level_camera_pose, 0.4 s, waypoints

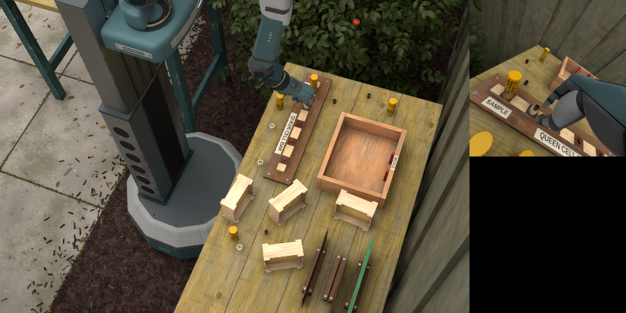R 96 1590 1072, 7 99 16, 92 0 -39, 8, tips 15 30 125, 16 63 125, 7 43 71. Camera 1662, -7 87 48, 100 8 0
R524898518507599516592500461008t500500500i500500500m500500500

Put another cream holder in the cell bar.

R522896517508598517590500457019t500493500i499508500m500500503
